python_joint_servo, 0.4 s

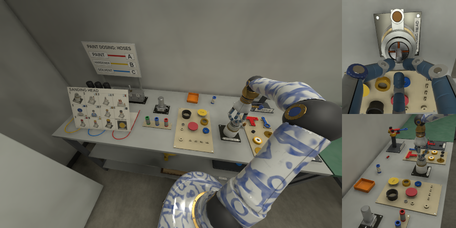R joints 43 34 36 86 -23 67 -150, 537 -166 1017, -1 -3 -100, -85 53 -1, 15, tips 0 -16 147, 13 8 146, -14 8 146. Torso joints 539. Base. Head 9 47. Camera 19 163 1563, 67 10 -73, 15 -99 0
arm.servo_j([0.754, 0.588, 0.635, 1.503, -0.395, 1.177, -2.624])
arm.gripper.move(0.015)
arm.move_thumb(0.000, -0.016, 0.147)
arm.move_index(0.013, 0.008, 0.146)
arm.move_middle(-0.014, 0.008, 0.146)
torso.move(0.539)
base.move(0.000, 0.000, 0.000)
head.move(0.149, 0.822)

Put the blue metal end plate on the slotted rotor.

arm.servo_j([0.675, 0.533, 0.638, 1.599, -0.363, 1.134, -2.440])
arm.gripper.move(0.040)
arm.move_thumb(0.000, -0.030, 0.147)
arm.move_index(0.026, 0.015, 0.146)
arm.move_middle(-0.026, 0.015, 0.146)
head.move(0.146, 0.820)
